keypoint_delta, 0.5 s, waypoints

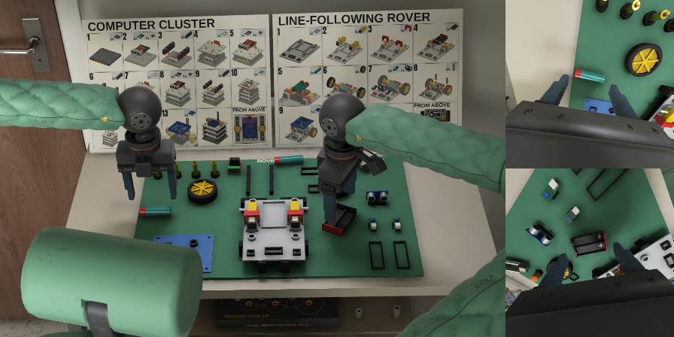R 124 1123 1252, 0 100 0, -49 0 -87, 84. L -256 1122 1297, 1 100 0, 100 -1 -2, 75. Camera 1190, -3 64 77, 100 4 0

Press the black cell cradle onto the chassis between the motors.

R500533501 L500500500
